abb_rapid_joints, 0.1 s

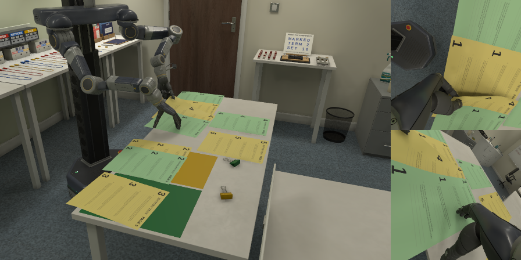R joints -5 54 -28 43 38 -67 -40, 626 4 782, -1 -14 -99, 50 86 -13, 96, tips 15 -12 123, 21 106 124, 4 106 126, -12 107 122, -28 104 102. L joints 66 80 -122 119 38 -52 -118, 451 221 825, 88 -19 -43, 42 -9 90, 0, tips 15 -37 126, 17 -50 125, 6 -44 65, -10 -40 59, -21 -41 53. Torso joints 540. Base. Camera 1686 -974 1490, -59 67 -45, 74 67 3
T_ROB_R: MoveAbsJ [-4.9,54.0,-28.4,42.8,38.3,-67.3,-40.4], vmax, fine, tool0;
T_ROB_R: g_MoveTo 96.0;
T_ROB_R: Set_thumb [15.2,-12.3,123.0];
T_ROB_R: Set_index [20.8,105.7,124.2];
T_ROB_R: Set_middle [4.0,106.2,125.5];
T_ROB_R: Set_ring [-12.3,106.9,121.9];
T_ROB_R: Set_little [-28.4,104.3,102.3];
T_ROB_L: MoveAbsJ [65.6,80.4,-121.6,118.6,38.3,-52.0,-117.9], vmax, fine, tool0;
T_ROB_L: g_MoveTo 0.0;
T_ROB_L: Set_thumb [14.8,-37.0,125.5];
T_ROB_L: Set_index [16.7,-50.4,125.3];
T_ROB_L: Set_middle [6.1,-43.5,65.4];
T_ROB_L: Set_ring [-9.8,-40.3,58.5];
T_ROB_L: Set_little [-21.3,-40.5,52.6];
Set_torso [540.3];
Set_base [0.0,0.0,0.0];

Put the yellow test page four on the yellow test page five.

T_ROB_R: MoveAbsJ [-5.1,54.2,-28.5,42.1,38.3,-67.3,-40.4], vmax, fine, tool0;
T_ROB_R: Set_thumb [15.1,-12.4,123.1];
T_ROB_R: Set_index [20.9,105.5,124.5];
T_ROB_R: Set_middle [4.0,107.5,125.5];
T_ROB_R: Set_little [-28.3,104.3,102.4];
T_ROB_L: MoveAbsJ [69.0,87.7,-117.1,122.5,44.7,-49.8,-120.6], vmax, fine, tool0;
T_ROB_L: Set_thumb [15.6,-50.5,121.1];
T_ROB_L: Set_index [18.6,-39.3,121.5];
T_ROB_L: Set_middle [6.1,-44.5,63.4];
T_ROB_L: Set_ring [-9.8,-41.2,57.0];
T_ROB_L: Set_little [-21.3,-41.5,51.2];
Set_base [0.1,0.1,0.0];
